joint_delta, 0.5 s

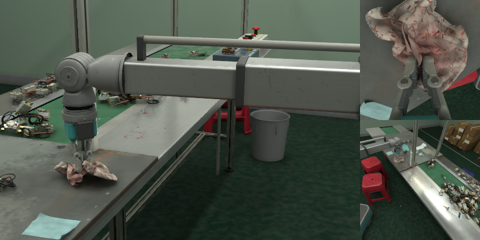R joints 38 190 190 0 -90 52, 728 -527 801, -1 0 -100, -100 0 1, 4. Torso joints 496. Camera 979 443 1217, -42 -86 -31, -90 44 1

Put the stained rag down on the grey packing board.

R500500500500500500502 T480
